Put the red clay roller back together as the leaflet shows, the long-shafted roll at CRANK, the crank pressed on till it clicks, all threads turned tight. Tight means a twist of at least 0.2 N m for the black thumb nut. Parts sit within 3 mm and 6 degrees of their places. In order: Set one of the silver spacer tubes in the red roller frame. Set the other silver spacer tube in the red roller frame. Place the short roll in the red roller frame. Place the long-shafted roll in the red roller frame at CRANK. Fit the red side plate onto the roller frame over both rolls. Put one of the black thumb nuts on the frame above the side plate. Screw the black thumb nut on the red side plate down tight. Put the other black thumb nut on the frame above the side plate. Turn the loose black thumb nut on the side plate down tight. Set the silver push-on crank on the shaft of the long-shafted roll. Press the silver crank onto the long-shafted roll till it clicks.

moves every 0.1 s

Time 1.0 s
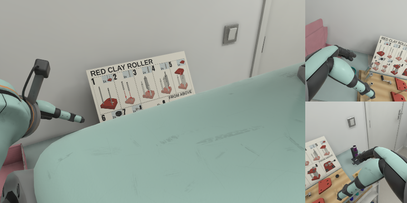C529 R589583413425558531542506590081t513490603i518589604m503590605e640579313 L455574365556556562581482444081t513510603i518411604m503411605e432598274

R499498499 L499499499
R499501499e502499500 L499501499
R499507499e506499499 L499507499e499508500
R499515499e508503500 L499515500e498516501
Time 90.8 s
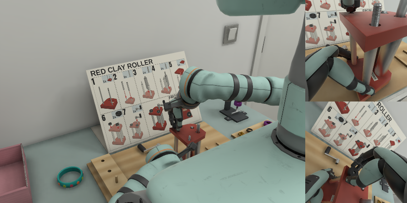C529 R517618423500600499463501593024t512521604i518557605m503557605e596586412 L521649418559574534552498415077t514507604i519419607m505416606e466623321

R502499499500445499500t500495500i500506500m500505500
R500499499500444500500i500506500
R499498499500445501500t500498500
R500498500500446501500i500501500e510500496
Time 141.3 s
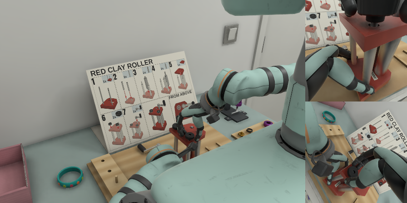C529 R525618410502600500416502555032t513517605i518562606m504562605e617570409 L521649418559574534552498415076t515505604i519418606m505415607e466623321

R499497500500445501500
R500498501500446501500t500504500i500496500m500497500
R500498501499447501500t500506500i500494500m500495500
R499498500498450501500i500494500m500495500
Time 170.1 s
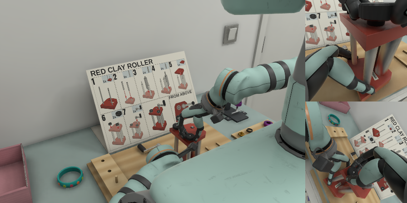C529 R525618410500600499424501565019t513523604i518554605m503554605e615565411 L521649418559574534552498415076t515506604i520419607m505416607e466623321

R499499500501555499500t501507499i500496499m501497499
R499499499501554498500t500501500i500499500m500499500
R499498499502536499500t500499500i500501500m500501500
R499498499501494499500t500499500i500502500m500502500
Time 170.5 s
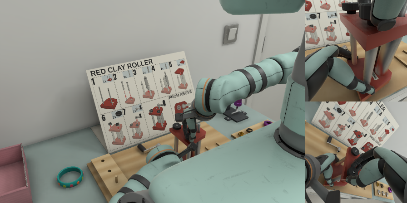C529 R525618410499600500486500599021t512521605i518555605m503555606e597565416 L521649418559573534552498414076t515506604i520419607m506416607e466623321

R500499498500460498500t501499500i500503500m500502500
R502499498500448499500t500498500i500503500m500503500
R502499499500445500500t500496500i500504500m500505500
R500499499500444500500i500504500
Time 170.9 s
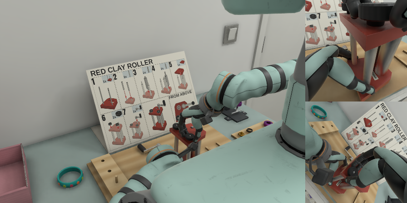C529 R526618409501600500425501567027t513519605i518558605m503559606e615567411 L521649418558574534552498415076t515506604i520419607m505416607e466623321

R500499499500445500500
R500499500499445501500t500499500
R499498501499446501500t500507500i500496500m500494499
R499497502499447501500t500507500
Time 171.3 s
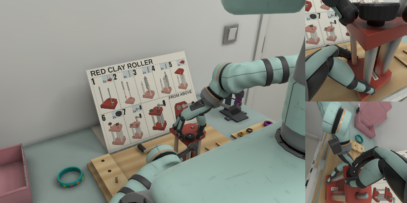C529 R526619410502600501401502489030t513518605i518560605m503560606e619563409 L521649418559574534552498415076t515506604i520419607m505416607e466623321

R499497500499463502500i500496500m500494500
R498498499499504501500t500500499i500496500m500495500
R499499499500539500500t499500499i500495500m500495500
R500499498500550500500t499502499i499500500m500499500
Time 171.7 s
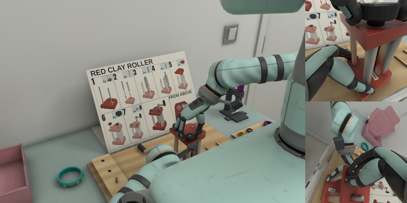C529 R526619410501600500401501488022t513520604i518556605m503554606e619562409 L521649418559574534552498414076t515506604i520419607m505416607e466623321

R500499498500551500500t501507499i499498499m501499499
R499499499500552500500t502511498i499496498m501497498 Lt492454495m500517499
R498498500501554500500t502512497i500494498m501494497
R499498500501555500500t502510498m500494498
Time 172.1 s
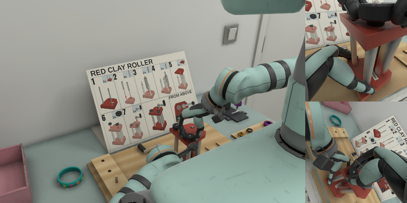C529 R525619410501600499422502563020t513523604i518556605m504556605e616564411 L521649418559574534552498415076t515506604i520419607m506416607e466623321

R499498500501555500500t501506499i500496499m500496499
R498498500501554499500t500501500i500499500m500499500
R498498499502540498500t499499500i499501500m500501500
R499498499502499498500t500499500i499502500m500502500
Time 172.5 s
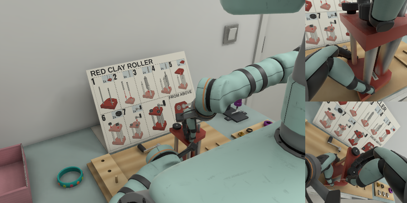C529 R525618410499600499486501599022t512522604i518556605m503556606e597565416 L521649418559574534552498415076t515506604i520419607m506416607e466623321

R500498499500462499500t501498500i500503500m500502500
R502499499500448499500t500497500i500503500m500503500
R502499499501445500500t500497500m500503500
R501499499500445500500
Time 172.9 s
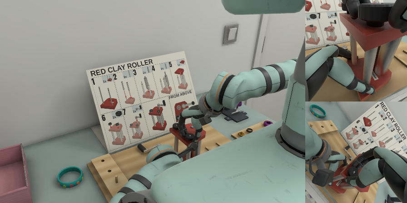C529 R525618409501600500426501568027t513519605i517559605m503559606e614567411 L521649418558574534552498415076t515505604i520419607m506416607e466623321

R500499499499446500500i500501500m500502500
R499498500499447501500t500499500i500502501
R500498501500448501500t500504500i500498500m500495499
R500498502500447501500t500505500i500496500
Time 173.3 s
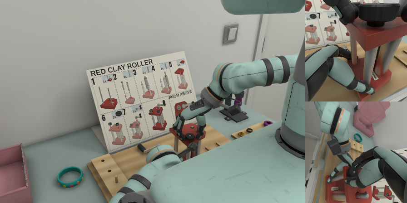C529 R526619409502600501400502493029t513519605i517560605m503560606e620562409 L521649418559574534552498415076t515505604i520419607m506416607e466623321

R498498501499451501500t500505500i500494500m500494500
R498497499498471502500t500505500i501500500m500495500
R499497498499490501500t499500500i500501500m500495500
R499498498t499501500i500499500m500499500
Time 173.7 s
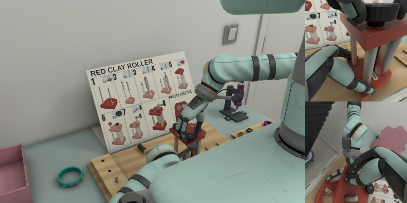C529 R526618410500600500414500450022t514521605i518558605m503554606e615566411 L521649418559574534552498415076t515506604i520419607m506416607e466623321

Rt499506498i500495499m500499499
Rt500511497i500492498m500498498
Rt499508498i500495499m500498499
R499499499500512500500t500512497i500494499m500496499
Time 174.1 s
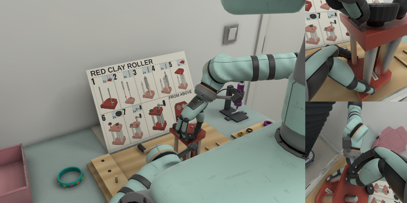C529 R526618410500600500414500449020t514522605i518555605m503554605e615566411 L521649418559574534552498415076t515505604i520419607m506416607e466623321

R499499499500531499500t500518495i499490497m501495498
R500499499500542499500t501521493i499489496m501494497
R499499499501545500500t501518495i499491497m500494498
R499499499501545500500t502519494i499489497m500493498
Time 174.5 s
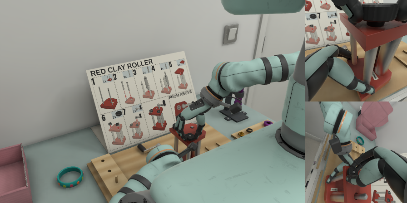C529 R526618410502600500400502504018t513523604i518554605m504554605e620561409 L521649418559574534552498415076t515505604i520419607m506416607e466623321

R499499499500545501500t503521493i499488496m500492497
R499499500500545501500
R499499500501546500500
R499498500501534500500
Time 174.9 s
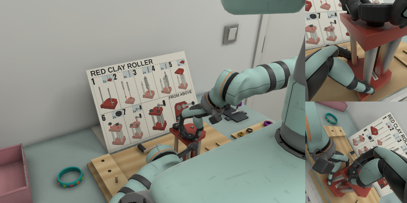C529 R525618410500600499426501567018t512523604i518554605m503554605e615564411 L521649418559574534552498415076t515505604i520419607m506416607e466623321

R499498500501515500500
hold
Rt505521492
R500498500t505520493i499489496
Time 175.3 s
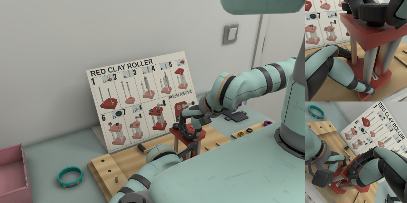C529 R525618410500600500435500576018t511523604i518553605m503554605e612565412 L521649418559574534552498415076t515505604i520419607m506416607e466623321

Rt502510498i500495499m500496499
Rt499500500i501500500m500501500
Rt499499500i500501500
Rt500499500i499502500m500502500
Rt500499500i499502500m500502500
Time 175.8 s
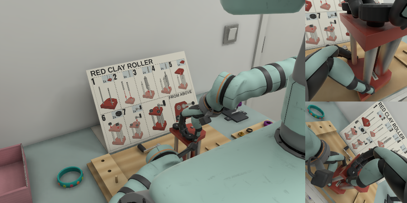C529 R525618410500600500435500576023t511520605i518556605m503556605e612565412 L521649418559574534552498415076t515505604i520419607m506416607e466623321

Rt500498500i500503500m500504500
Rt501495500i500507500m500505500
Ri500505500
Rt501498500
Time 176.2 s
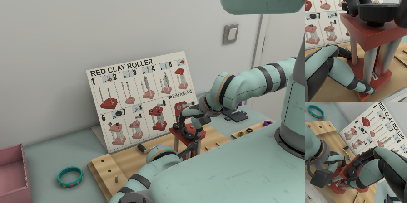C529 R525618410500600500435500576033t512516605i518561605m503561605e612565412 L521649418559574534552498415076t515505604i520419607m506416607e466623321

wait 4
Lt493454496
R499499499500488500500
R500500498499469499500
R501499498499458499500
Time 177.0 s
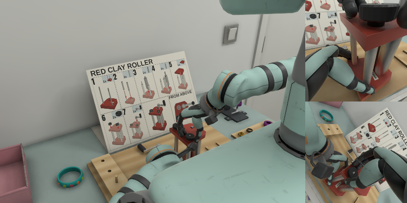C529 R525619410501600500420501560032t512516605i518562605m503561605e616564411 L521649418559574534552498414076t515506604i520419607m506416607e466623321

R501498499500455501500
R500498500500454501500
R500498501500454501500t501502500m501499500
R499498501499455501500t501507500i500496500m501495500
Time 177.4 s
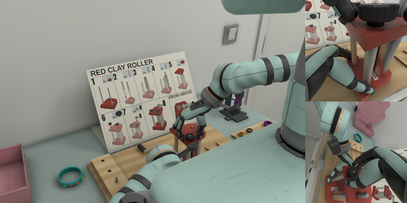C529 R526619410501600501400502494032t512517605i518562605m503561605e619560409 L521649418559574534552498415076t515506604i520419607m506416607e466623321

R498498500499455501500
R499498499499466501500t500506500i500496500m500495500
R499498498t500501500i500496500m500495500
R499498499500509500500i500496500m500495499
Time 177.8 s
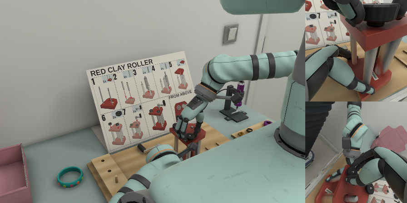C529 R525618410500600500413500450022t513521605i518557605m504556606e615564411 L521649418559574534552498414076t515506604i520419607m506416607e466623321

R500499499500530499500t499500499i500496500
R500499499500542499500t500506498i500498499m500498499
R500499498501545500500t502515496i500494498m500497499
R500499498501545500500t504522493i499489496m500494497
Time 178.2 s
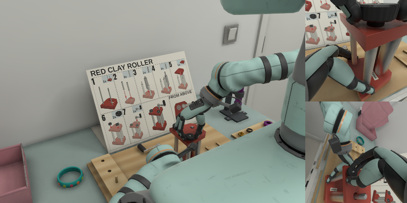C529 R526619410502600500400502503021t511522604i518555605m504555605e619559409 L521649418559574534552498415076t515506604i520419607m506416607e466623321

R499498498500546500500t505523493i499488496m500492497
R498498499500546501500i499488496m500490496
R498498500501546501500t506521493
R499498500502546500500t508521493
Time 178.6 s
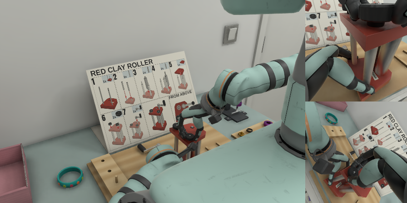C529 R525619410500600499426501567018t509524604i518554605m504555605e614562411 L521649418559574534552498414076t515506604i520419607m506416607e466623321

R499498500501545499500
R499498500501533500500
R500498500502515499500t510521493i499490497
R501497500501504499500
